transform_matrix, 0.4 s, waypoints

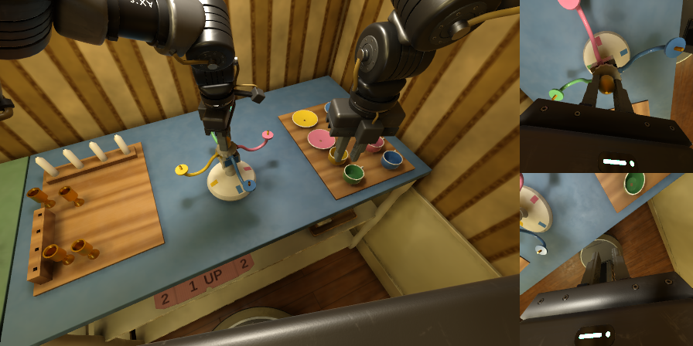R 410 -235 1011, 0 0 -100, -14 -99 0, 22. L 561 7 934, 0 0 -100, -96 28 0, 25. Base. Camera 123 -12 1379, 59 -9 -80, -16 -99 0
right matrix: 0.990 -0.141 0.002 0.410 -0.141 -0.990 0.002 -0.235 0.002 -0.003 -1.000 1.011; gripper: 0.022
left matrix: -0.280 -0.960 0.001 0.561 -0.960 0.280 0.001 0.007 -0.001 -0.001 -1.000 0.934; gripper: 0.025
base: 0.000 0.000 0.000

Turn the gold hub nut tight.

right matrix: 0.990 -0.141 0.002 0.410 -0.141 -0.990 0.002 -0.235 0.001 -0.002 -1.000 1.011
left matrix: -0.928 -0.373 0.001 0.561 -0.373 0.928 0.000 0.007 -0.001 -0.001 -1.000 0.934; gripper: 0.000
